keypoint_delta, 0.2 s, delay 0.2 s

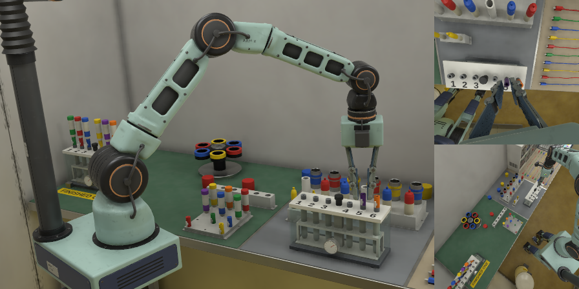R 309 597 1332, 2 100 0, 98 -2 -21, 20. Base. Camera 1640, -2 32 95, 100 7 0

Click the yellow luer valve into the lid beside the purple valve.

R500489500500500500500500500 B500500500
